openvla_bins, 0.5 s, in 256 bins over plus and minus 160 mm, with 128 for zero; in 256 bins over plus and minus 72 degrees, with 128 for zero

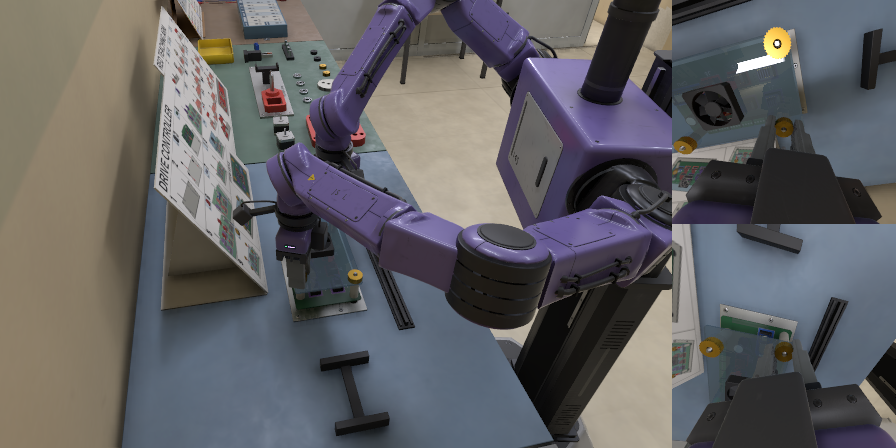R -7 -29 1007, -2 77 64, 80 -37 48, 25. L -64 88 864, -3 77 64, -19 62 -76, 25. Base. Camera 696, 3 -77 -64

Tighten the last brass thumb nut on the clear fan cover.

128 128 128 129 114 117 109 128 128 128 128 114 116 95 128 128 128
